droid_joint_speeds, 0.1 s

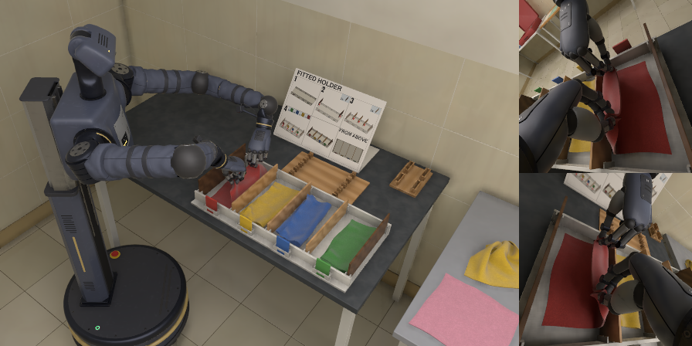R joints 109 21 -127 116 -135 44 -90, 484 1 96, 2 2 -100, 85 52 3, 0, tips 13 40 124, 23 54 124, 6 56 125, -10 43 56, -22 42 51. L joints 71 29 -71 70 108 -81 -73, 562 99 97, -1 -2 -100, 31 95 -3, 0, tips 18 -41 123, 23 -57 125, 6 -54 124, -10 -43 56, -22 -42 51. Torso joints 682. Base. Camera 512 -1374 1336, 4 75 -66, 100 -3 2

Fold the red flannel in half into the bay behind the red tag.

[-0.07, -0.10, 0.01, -0.05, 0.08, 0.07, -0.04, 1.00, 0.000, 0.000, 0.000, 0.000, 0.000, 0.000, 0.000, 0.000, 0.000, 0.000, 0.000, 0.000, 0.000, 0.000, 0.000, -0.01, 0.05, -0.07, 0.14, -0.13, 0.07, 0.09, 1.00, 0.000, 0.000, 0.000, 0.000, 0.000, 0.000, 0.000, 0.000, 0.000, 0.000, 0.000, 0.000, 0.000, 0.000, 0.000, -0.010, 0.000, 0.000, 0.00]
